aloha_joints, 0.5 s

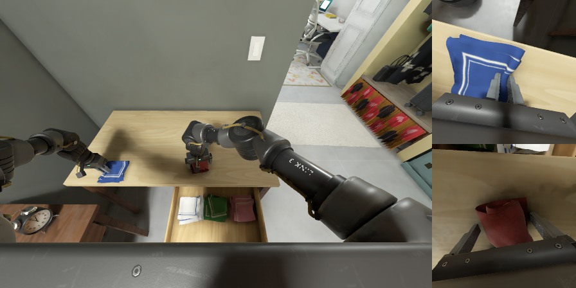R joints 73 -21 -119 43 -59 0 -35, 530 91 799, 10 3 -99, -26 97 0, 108. L joints 72 55 -115 54 -48 17 -83, 493 602 794, 4 -6 -100, 0 100 -6, 16. Torso joints 815. Base. Head 0 52. Camera 124 -1 1503, 62 0 -79, 0 -100 0
[1.256, 0.958, -2.014, 0.941, -0.833, 0.289, -1.445, 0.15, 1.275, -0.374, -2.080, 0.754, -1.038, -0.002, -0.609, 0.98, 0.815, 0.000, 0.000, 0.000, 0.000, 0.909]

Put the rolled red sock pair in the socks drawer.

[1.253, 0.956, -2.006, 0.972, -0.837, 0.264, -1.424, 0.04, 1.265, -0.385, -2.090, 0.726, -1.032, 0.007, -0.620, 0.98, 0.814, 0.000, 0.000, 0.000, 0.000, 0.909]
